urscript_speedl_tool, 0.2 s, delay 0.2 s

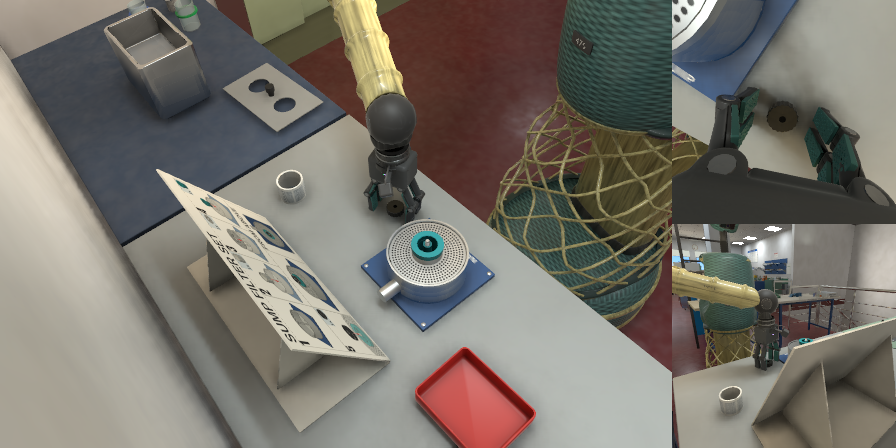R 26 850 701, 0 100 -1, -86 0 51, 72. Camera 875, -9 79 61, 99 11 0

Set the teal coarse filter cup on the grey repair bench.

speedl(in_tool([0.018, -0.018, -0.167, 0.00, 0.13, 0.00]), a=5)
rq_move(91)
